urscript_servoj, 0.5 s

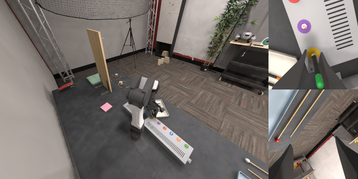R joints -9 -27 125 35 81 30, 363 -298 176, 74 4 -67, 37 81 46, 75. L joints -27 -2 126 70 78 40, 231 316 61, -11 -29 -95, -93 37 0, 24. Camera -112 70 656, 44 63 -64, 82 -57 0
servoj([-0.1542, -0.4752, 2.1809, 0.6120, 1.4148, 0.5278]) # right
rq_move(0) # right
servoj([-0.4664, -0.0335, 2.1973, 1.2159, 1.3646, 0.7042]) # left
rq_move(174) # left

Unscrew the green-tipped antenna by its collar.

servoj([-0.2413, 0.0971, 2.0608, 1.2939, 1.4774, 0.3039]) # left
